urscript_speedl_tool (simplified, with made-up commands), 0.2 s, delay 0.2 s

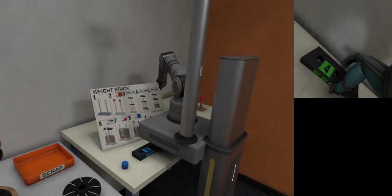R 39 480 1419, 0 100 0, -68 0 74, 69, tips 13 -2 104, 18 80 106, 4 80 105. Base. Camera 515, 1 30 96, 100 -5 0

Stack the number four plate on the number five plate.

speedl(in_tool([0.000, 0.000, 0.013, 0.00, 0.00, 0.00]), a=5)
rq_move(36)
set_thumb([0.000, 0.000, 0.000])
set_index([0.000, 0.000, 0.000])
set_middle([0.000, 0.000, 0.000])
set_base([0.000, 0.000, 0.00])
